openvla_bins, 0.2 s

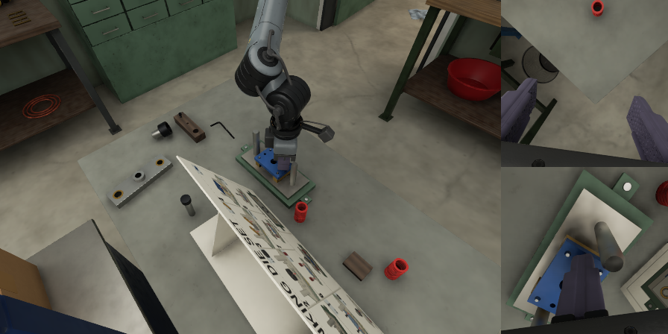R 84 -6 699, 5 61 79, -10 79 -60, 0. L 417 55 335, -9 66 74, 28 -70 66, 94. Base. Camera 627, -5 -61 -79

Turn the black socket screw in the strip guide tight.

127 128 128 125 85 71 0 128 128 128 128 128 128 255 128 128 128
